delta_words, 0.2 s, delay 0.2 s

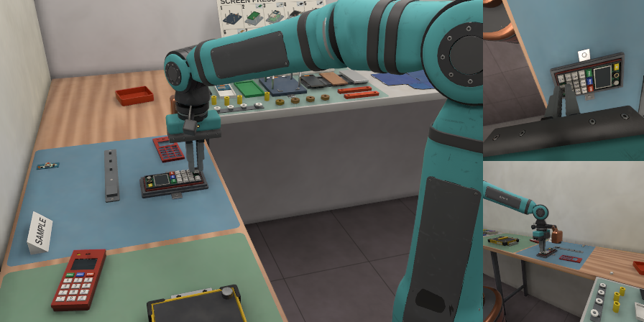R -102 508 877, 0 100 0, -97 0 -26, 8. Camera 1372, 0 49 87, 100 0 0

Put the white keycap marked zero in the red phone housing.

R left 1 down 6 close 1
